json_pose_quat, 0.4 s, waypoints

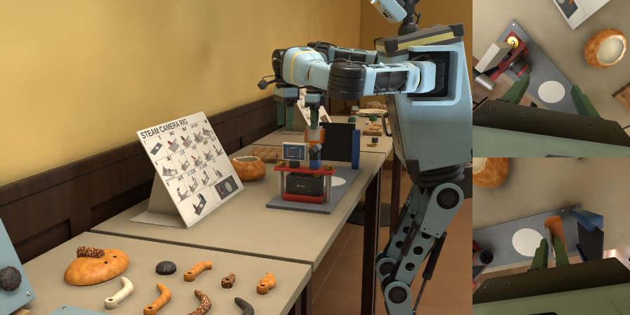R 358 -11 1036, 0 0 -100, -27 -96 0, 14. L 456 217 1082, 0 -1 -100, 34 -94 1, 82. Base. Camera 381 2009 1376, 13 -97 -22, -99 -13 -2
{"right": {"position": [0.358, -0.011, 1.036], "rotation": [0.000, -0.991, 0.135, 0.000], "gripper": 0.014}, "left": {"position": [0.456, 0.217, 1.082], "rotation": [0.003, 0.985, 0.172, -0.001], "gripper": 0.082}, "base": [0.000, 0.000, 0.000]}

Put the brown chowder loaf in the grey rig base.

{"right": {"position": [0.358, -0.012, 1.056], "rotation": [0.000, -0.991, 0.135, 0.001]}, "left": {"position": [0.473, 0.200, 1.069], "rotation": [0.003, 0.991, 0.135, -0.001], "gripper": 0.040}}
